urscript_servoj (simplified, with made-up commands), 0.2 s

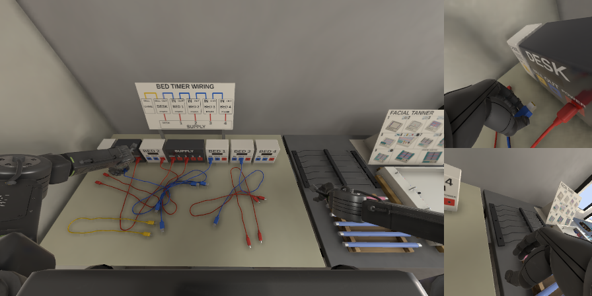R joints 78 87 -124 131 12 -65 124, 358 -379 133, 10 10 -99, 71 -71 0, 27, tips 13 19 104, 17 59 105, 3 59 105, -11 59 102, -23 62 91. L joints 74 51 -121 66 51 -56 134, 531 498 51, 14 -1 -99, -9 -100 -1, 10, tips 15 -28 104, 17 -51 105, 4 -50 105, -10 -43 102, -24 -45 92. Torso joints 840. Base. Head 0 50. Camera 130 0 705, 64 0 -77, 0 -100 0
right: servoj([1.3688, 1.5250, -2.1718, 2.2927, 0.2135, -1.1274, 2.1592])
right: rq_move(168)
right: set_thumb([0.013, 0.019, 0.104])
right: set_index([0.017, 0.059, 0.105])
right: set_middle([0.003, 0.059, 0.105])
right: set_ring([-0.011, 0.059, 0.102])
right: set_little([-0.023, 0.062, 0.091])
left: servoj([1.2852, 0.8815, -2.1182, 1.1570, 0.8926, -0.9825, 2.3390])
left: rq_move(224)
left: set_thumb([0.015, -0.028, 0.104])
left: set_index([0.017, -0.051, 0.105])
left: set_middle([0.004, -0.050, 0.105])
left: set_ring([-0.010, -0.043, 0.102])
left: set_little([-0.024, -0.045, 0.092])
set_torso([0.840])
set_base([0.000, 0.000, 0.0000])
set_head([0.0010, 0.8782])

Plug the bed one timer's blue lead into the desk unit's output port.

right: rq_move(167)
right: set_thumb([0.013, 0.020, 0.104])
right: set_index([0.017, 0.060, 0.106])
right: set_middle([0.003, 0.060, 0.105])
right: set_little([-0.023, 0.061, 0.092])
left: servoj([1.2664, 0.8381, -2.1055, 1.0644, 0.9202, -0.9265, 2.2574])
left: rq_move(255)
left: set_thumb([0.016, -0.056, 0.091])
left: set_index([0.016, -0.035, 0.098])
left: set_middle([0.004, -0.041, 0.101])
left: set_ring([-0.010, -0.041, 0.100])
set_base([0.000, 0.000, 0.0001])
set_head([0.0000, 0.8783])
